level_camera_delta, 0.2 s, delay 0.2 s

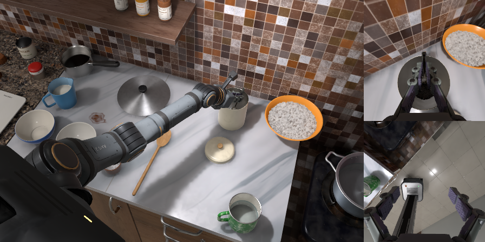R 419 884 166, 0 100 0, 41 0 -91, 106. L 179 1047 864, 59 64 49, 64 0 -77, 7. Camera 1179, -2 81 59, 100 3 0

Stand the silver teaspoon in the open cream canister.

R500500500500500500501 L500523500500500500499
